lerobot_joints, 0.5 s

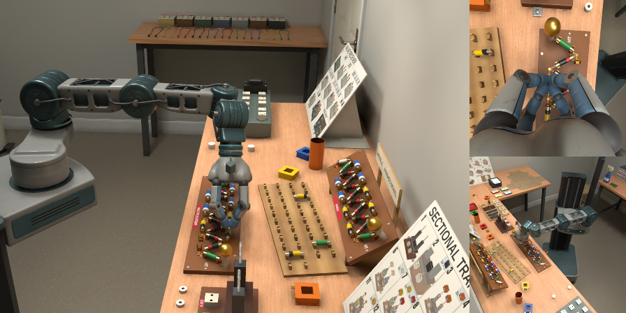R joints -44 104 79 21 63 61 155, 291 -434 64, -34 -27 -90, 4 95 -30, 6, tips 0 -12 157, 12 0 157, 0 12 157, -11 0 157. Torso joints 581. Base. Camera -587 -1161 794, 70 57 -44, 64 -77 1
{"j1.pos": -43.7, "j2.pos": 103.7, "j3.pos": 79.1, "j4.pos": 21.0, "j5.pos": 62.6, "j6.pos": 61.0, "j7.pos": 154.9, "grip.pos": 3, "thumb_x.pos": 0.0, "thumb_y.pos": -12.2, "thumb_z.pos": 156.9, "index_x.pos": 11.6, "index_y.pos": 0.0, "index_z.pos": 156.7, "middle_x.pos": 0.0, "middle_y.pos": 12.3, "middle_z.pos": 156.5, "ring_x.pos": -11.5, "ring_y.pos": 0.0, "ring_z.pos": 156.7, "t1.pos": 581.4, "forward.pos": 0.0, "left.pos": 0.0, "turn_left.pos": 0.0}

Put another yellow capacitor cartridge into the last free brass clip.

{"j1.pos": -34.2, "j2.pos": 105.7, "j3.pos": 75.7, "j4.pos": 14.5, "j5.pos": 31.1, "j6.pos": 72.0, "j7.pos": 133.9, "grip.pos": 19, "thumb_x.pos": 0.0, "thumb_y.pos": -24.2, "thumb_z.pos": 157.9, "index_x.pos": 24.6, "index_y.pos": 0.0, "index_z.pos": 157.7, "middle_x.pos": 0.0, "middle_y.pos": 24.4, "middle_z.pos": 157.5, "ring_x.pos": -24.5, "ring_y.pos": 0.0, "ring_z.pos": 157.7, "t1.pos": 582.1, "forward.pos": 0.0, "left.pos": 0.0, "turn_left.pos": 0.0}
